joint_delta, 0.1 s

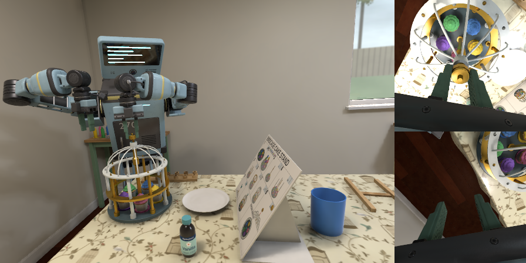R joints 139 49 -94 120 -67 95 -65, 396 -202 343, -1 0 -100, 69 72 0, 46. L joints 122 6 -82 75 95 -101 69, 515 -17 311, 0 1 -100, 2 100 1, 27. Torso joints 435. Base. Camera 1389 21 470, -95 26 -19, 27 96 -6

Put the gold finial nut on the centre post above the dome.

R500500500499500500499500 L497497498499497504501492 B500500500
